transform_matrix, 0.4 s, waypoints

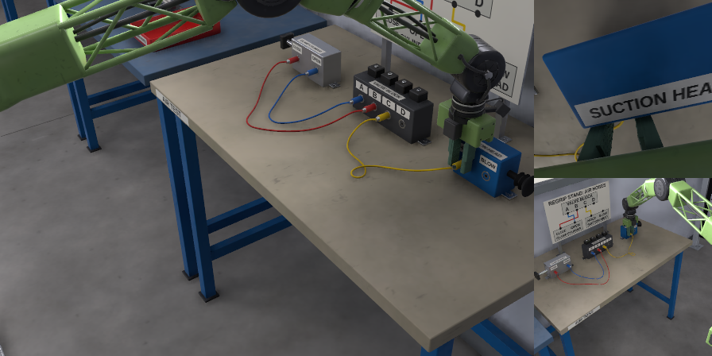R 1093 -280 31, 0 0 -100, 2 -100 0, 26. Base. Camera 195 -1096 853, 39 72 -58, 86 -50 -5
matrix: 1.000 0.022 0.002 1.093 0.022 -1.000 0.002 -0.280 0.002 -0.002 -1.000 0.031; gripper: 0.026
base: 0.000 0.000 0.000

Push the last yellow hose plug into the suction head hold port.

matrix: 1.000 0.031 -0.001 1.088 0.031 -1.000 0.000 -0.279 -0.001 0.000 -1.000 0.047
base: 0.000 0.001 0.001
